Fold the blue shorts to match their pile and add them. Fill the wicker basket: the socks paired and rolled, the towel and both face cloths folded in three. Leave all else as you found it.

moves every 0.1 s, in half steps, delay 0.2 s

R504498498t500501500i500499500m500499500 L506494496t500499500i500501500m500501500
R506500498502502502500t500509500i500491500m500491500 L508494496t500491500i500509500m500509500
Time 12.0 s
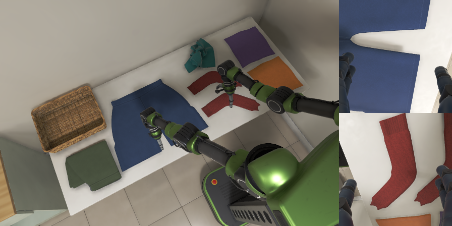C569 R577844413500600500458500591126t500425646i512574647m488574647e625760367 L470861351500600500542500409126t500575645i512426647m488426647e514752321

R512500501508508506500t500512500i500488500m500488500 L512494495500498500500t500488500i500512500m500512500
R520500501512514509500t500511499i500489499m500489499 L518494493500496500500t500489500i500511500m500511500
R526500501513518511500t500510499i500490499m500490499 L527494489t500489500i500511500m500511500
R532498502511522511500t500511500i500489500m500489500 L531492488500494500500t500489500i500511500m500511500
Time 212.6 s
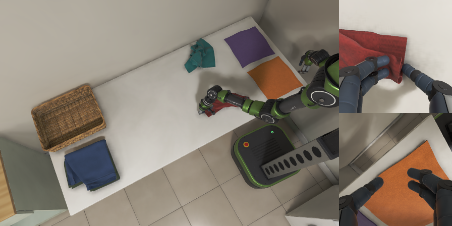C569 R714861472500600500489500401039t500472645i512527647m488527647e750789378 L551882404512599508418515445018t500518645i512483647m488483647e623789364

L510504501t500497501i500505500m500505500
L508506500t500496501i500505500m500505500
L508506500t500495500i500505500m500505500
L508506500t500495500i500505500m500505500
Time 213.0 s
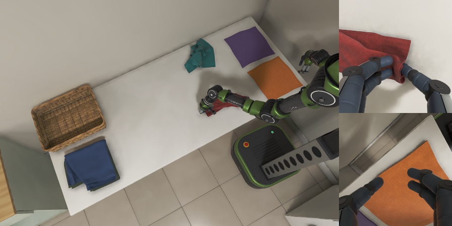C569 R714861472500600500489500401039t500472645i512527647m488527647e750789378 L552882405513599508418515445009t500514645i512487647m488489647e624789364

Lt500495500i500505500m500506500
Lt500495500i500502500m500506500
Lt500494499i500499500m500506499
Lt500493497i500505498m500506497
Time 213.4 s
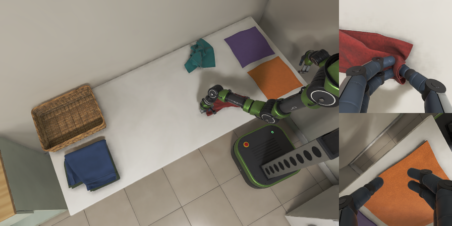C569 R714861472500600500489500401039t500472645i512527647m488527647e750789378 L552882405513599509418516445001t500510646i512491647m488493647e624789364

Lt500481490i500515494m500516492
Lt500472482i500523489m500524487
Lt500469479i500526487m500526485
hold
Lt500471480
hold
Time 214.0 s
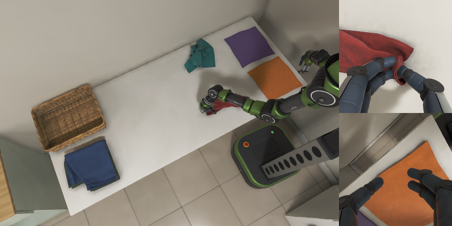C569 R714861472500600500489500401039t500472645i512527647m488527647e750789378 L553882405513599509418516445000t500506645i512493646m488495647e624789364

L502504498
L504498498498500504500
L506492500496500506500
L510484503493500510500
L514476507491500514500
L520474509489500517500
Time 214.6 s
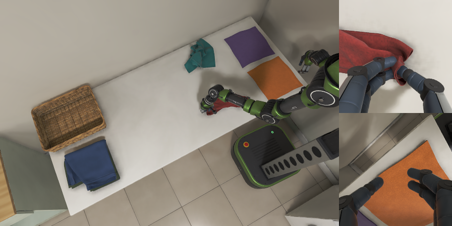C569 R714861472500600500489500401039t500472645i512527647m488527647e750789378 L553881405512599508418514445000t500506645i512493646m488495647e625790364

L521474511487500519500
L523478511487500521500
L523480513487500521500
L523486513487500521500
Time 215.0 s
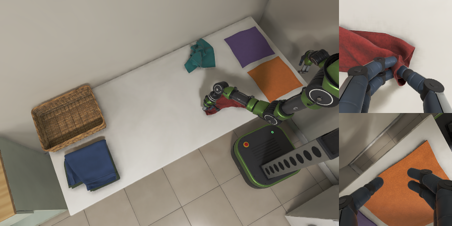C569 R714861472500600500489500401039t500472645i512527647m488527647e750789378 L555877407502600501417502445000t500506645i512494646m488495647e629790362

L523490515487500519500
L523494515487500519500
L523498515487500519500
L523502513487500519500
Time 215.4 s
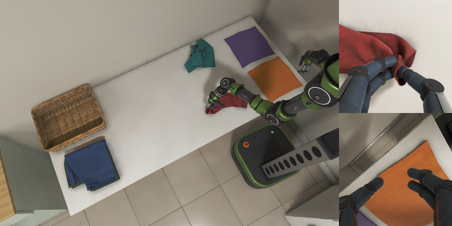C569 R714861472500600500489500401039t500472645i512527647m488527647e750789378 L559874409489599493418487445000t500506645i512494646m488495647e632791361

L523504513487500519500
L525506513487500519500
L525508515487500519500
L525510515489500517500
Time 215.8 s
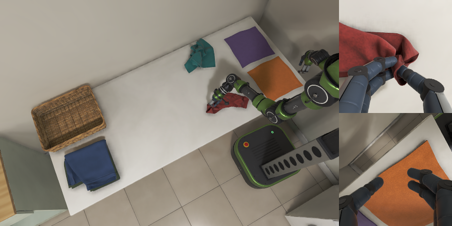C569 R714861472500600500489500401039t500472645i512527647m488527647e750789378 L563875412477596485420473447000t500506645i512494646m488495647e633791364

L523512513491500514500
L521512511493500512500
L516510509496500508500
hold
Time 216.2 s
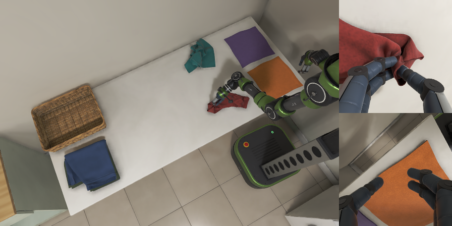C569 R714861472500600500489500401039t500472645i512527647m488527647e750789378 L567876414467592478424460449000t500506645i512494646m488495647e632790368

hold
hold
L500500498500500500500
hold
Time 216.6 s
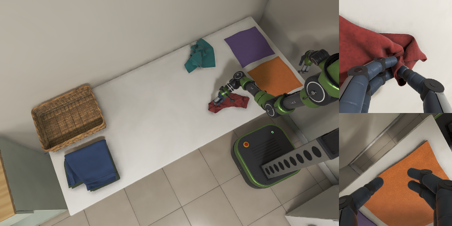C569 R714861472500600500489500401039t500472645i512527647m488527647e750789378 L569878416464590476425457450000t500506645i512494646m488495647e632789371

hold
L502498498
hold
hold
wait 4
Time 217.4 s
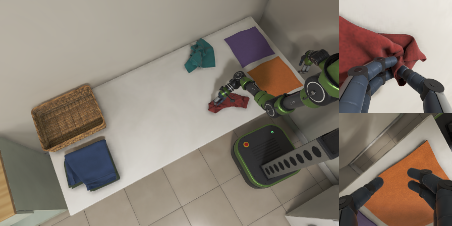C569 R714861472500600500489500401039t500472645i512527647m488527647e750789378 L569878416464590476425456450000t500506645i512494646m488495647e632789371

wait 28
L504492500500500498500
L508484502
L512472505502500496500
L516464507504500494500
L522452507506500492500
L526444509506500492500
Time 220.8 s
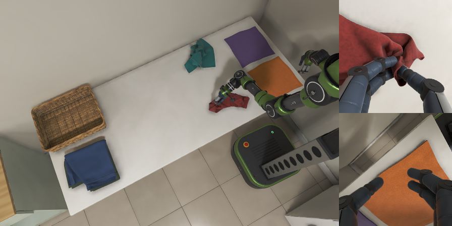C569 R714861472500600500489500401039t500472645i512527647m488527647e750789378 L570875416465590476425457450000t500506645i512494646m488495647e633790369

L530432510507500490500
L533426512507500490500
L535420512505502490500
L537418512504504492500
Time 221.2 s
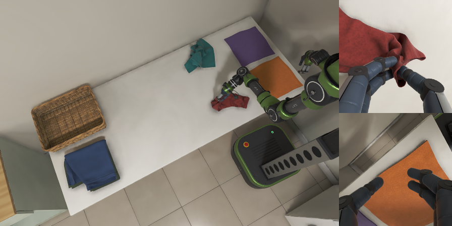C569 R714861472500600500489500401039t500472645i512527647m488527647e750789378 L574866418469593480423463448000t500506645i512494646m488495647e635791363

L539418510502506494500
L542418508502506494500
L542418506502506494500
L540416506502506494500
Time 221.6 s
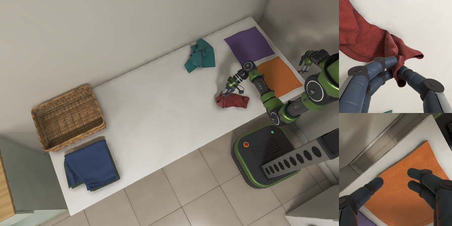C569 R714861472500600500489500401039t500472645i512527647m488527647e750789378 L580851421473595483420469449000t500506645i512494646m488495647e638791358

L538416506502506494500
L534416506502508494500
L532414504504510498500
L530414504506514500500
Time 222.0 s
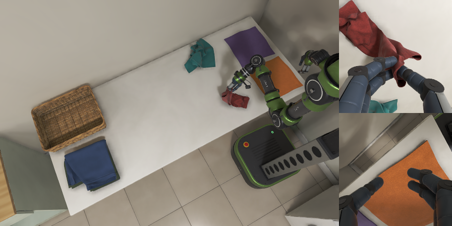C569 R714861472500600500489500401039t500472645i512527647m488527647e750789378 L588837422476596486417472452000t500506644i512494646m488495647e639791356

L530412504508518504500
L528412504508522506500
L526412501508522508500
L524412501505522510500
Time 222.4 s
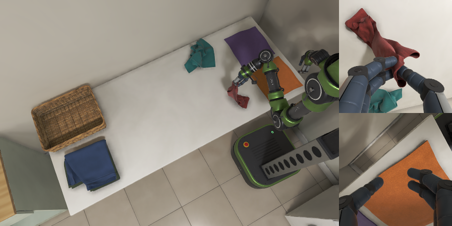C569 R714861472500600500489500401039t500472645i512527647m488527647e750789378 L593821424475596491413474458000t500506644i512494646m488495647e640791353

L520410501505520510500
L516410501503518512500
L510410501503516512500
L504410500501512514500
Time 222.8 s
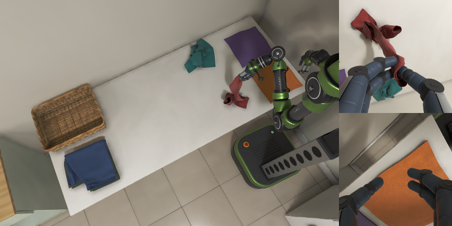C569 R714861472500600500489500401039t500472645i512527647m488527647e750789378 L597806424469595499410470469000t500506644i512494646m488495647e640791352

L502410500501508514500
L500412500499504512500
L500418502497500510500
L500428502496498508500
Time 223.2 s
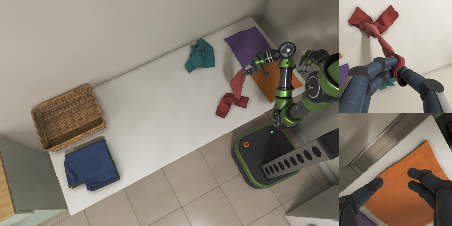C569 R714861472500600500489500401039t500472645i512527647m488527647e750789378 L598789425461592503410463476000t500506644i512494646m488495647e640791355

L500438502496498506500
L500448500496496504500
L500458500
L500468500498498502500
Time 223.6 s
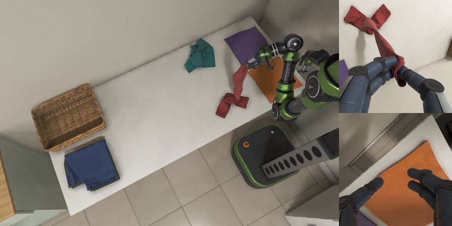C569 R714861472500600500489500401039t500472645i512527647m488527647e750789378 L598776426457590501412458476000t500506644i512494646m488495647e639791365

hold
L500492498
hold
hold
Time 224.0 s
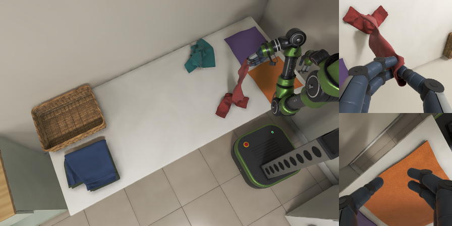C569 R714861472500600500489500401039t500472645i512527647m488527647e750789378 L598770426456590499413457476000t500506644i512494646m488495647e639790371

hold
hold
hold
L500498496
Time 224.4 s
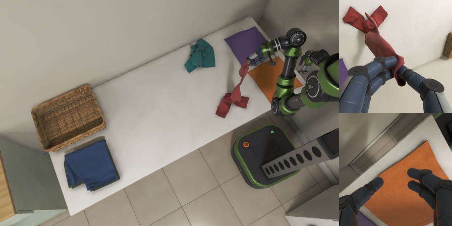C569 R714861472500600500489500401039t500472645i512527647m488527647e750789378 L598770426456590499413457476000t500506644i512494646m488495647e639790371

hold
hold
hold
L500500498
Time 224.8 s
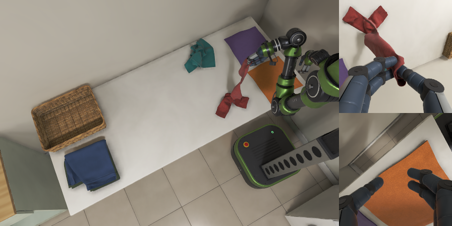C569 R714861472500600500489500401039t500472645i512527647m488527647e750789378 L598770426456590499413457476000t500506644i512494646m488495647e639790371

hold
hold
hold
B501503500
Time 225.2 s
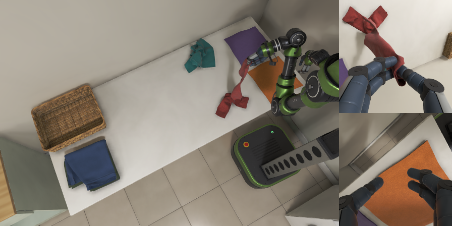C569 R714861472500600500489500401039t500472645i512527647m488527647e750789378 L598770426456590499413457476000t500506644i512494646m488495647e639790371

B502510500
B504519500
B505527499
B507536499
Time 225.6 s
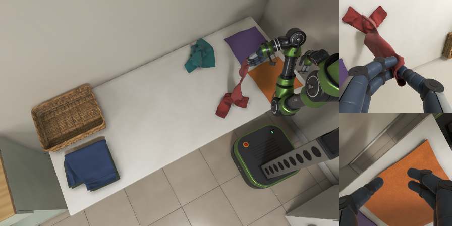C569 R713861472499600500489500401039t500472645i512527647m488527647e748789378 L597769426455589499413456476000t500506644i512494646m488495647e638790371

B509543500
B510550500
B511555499
B512560499
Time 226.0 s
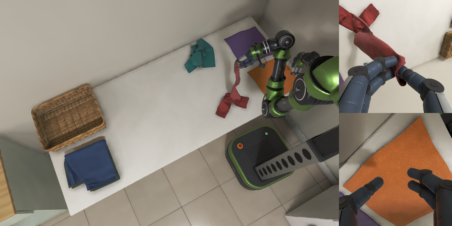C569 R698861468500600500488500401039t500472645i512527647m488527647e734789375 L582770422455590499413457476000t500506644i512494646m488495647e623790367

B513563499
B514566499
B514567499
B514567499
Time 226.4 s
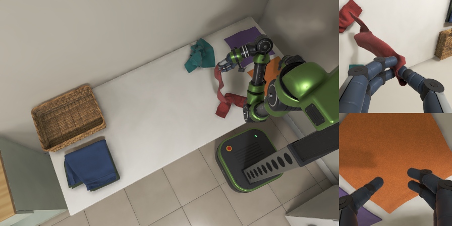C569 R673861462500600500488500401039t500472645i512527647m488527647e709789369 L557770417455590499413457476000t500506644i512494646m488495647e598790362

B513566499
B513564499
B512560499
B511555499
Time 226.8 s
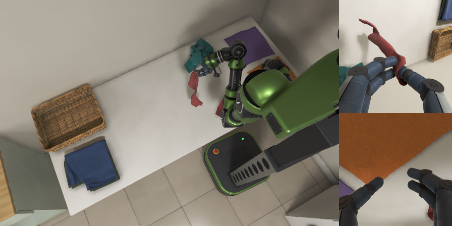C569 R644861456500600500488500401039t500472645i512527647m488527647e680789362 L527770411456590500413457476000t500506644i512494646m488495647e569790356

B510550499
B509544500
B508536500
B506528500
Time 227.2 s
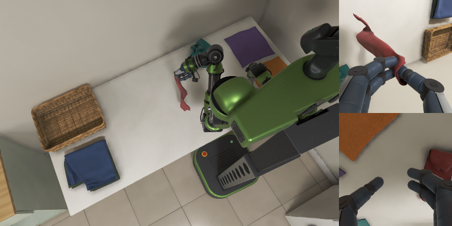C569 R620861450500600500488500401039t500472645i512527647m488527647e656789357 L503770406456590500413457476000t500506644i512494646m488495647e545790350

B504520499
B502511499
hold
hold
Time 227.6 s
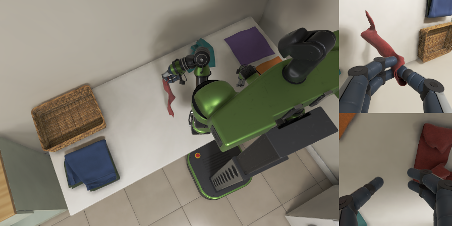C569 R607861448500600500487500401039t500472645i512527647m488527647e643789354 L490770403456590500413457477000t500506644i512494646m488495647e532790348

hold
hold
hold
hold
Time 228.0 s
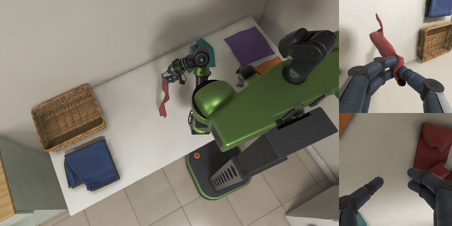C569 R607861448500600500487500401039t500472645i512527647m488527647e642789354 L490770403455590500413457477000t500506644i512494646m488495647e531790348

hold
hold
hold
L508498500502502500500
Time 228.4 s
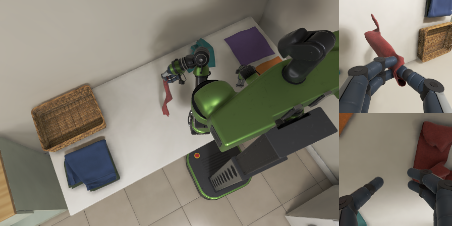C569 R607861448500600500487500401039t500472645i512527647m488527647e642789354 L489770403456590500413457477000t500506644i512494646m488495647e531790348

L514500503504504502500
L520502507506508502500
L527502512508512504500
L535502516510516505500
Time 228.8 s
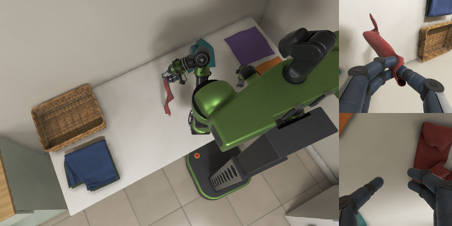C569 R607861448500600500487500401039t500472645i512527647m488527647e642789354 L491770404455589501413457477000t500506644i512494646m488495647e531790347

L543502518512518505500
L549502523514520503500
L555504525516520501500
L557504527516518497500
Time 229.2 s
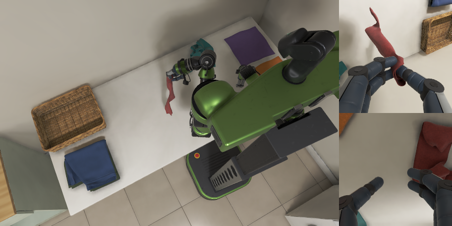C569 R607861448500600500487500401039t500472645i512527647m488527647e642789354 L496770407453588510412455482000t500506644i512494646m488495647e532790344

L557504527514518495500
L557502527514516493500
L559504527514516493500
L559504527514514493500
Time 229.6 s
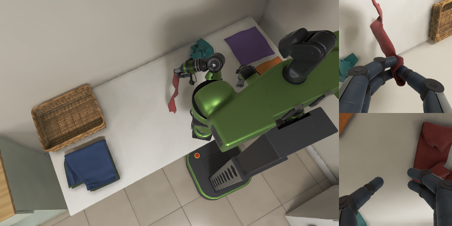C569 R607861448500600500487500401039t500472645i512527647m488527647e642789354 L506771412456587523410457488000t500505644i512494646m488495647e534791341

L557504527514514493500
L556502529513514491500
L556504529513514489500
L556504529513512489500
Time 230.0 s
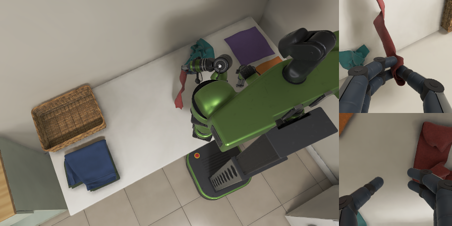C569 R607861448500600500487500401039t500472645i512527647m488527647e642789354 L516772418461586534408461493000t500505644i512494646m488495647e535791341

L557504527511512489500
L557502527511512489500
L558502529511510489500
L556502529511510489500
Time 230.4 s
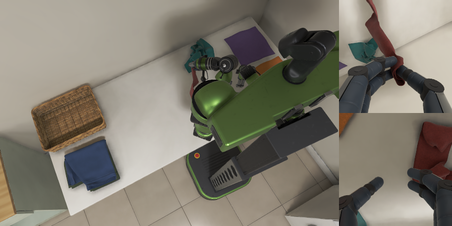C569 R607861448500600500487500401039t500472645i512527647m488527647e642789354 L527773424470585543405468498000t500505644i512494646m488495647e537790342

L556504529509510488500
L556504529509508488500
L556504529507508488500
L557502527507508488500
